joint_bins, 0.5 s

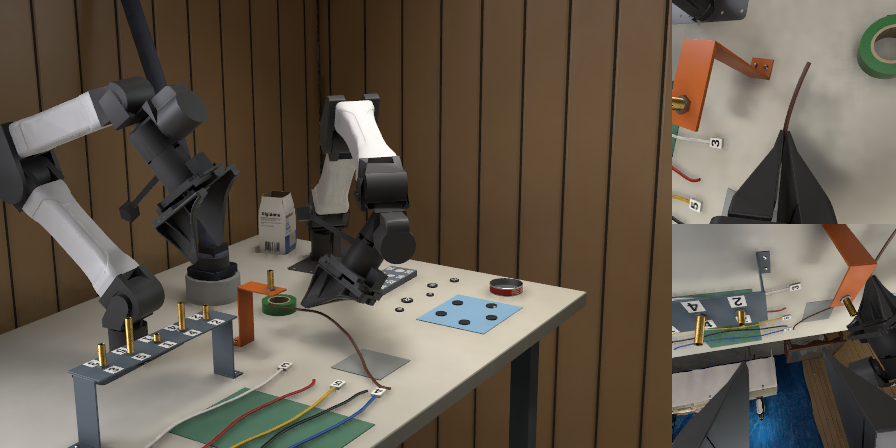R joints 3 -49 119 73 83 -2, 200 -274 200, 60 15 -79, -15 99 7, 75. L joints 47 44 66 71 56 40, 259 -83 64, -42 -36 -83, 2 91 -41, 4. Camera 1202 -1544 686, -50 82 -27, 86 51 -2

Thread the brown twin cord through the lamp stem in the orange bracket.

128 128 128 128 128 128 255 130 83 106 149 148 90 0
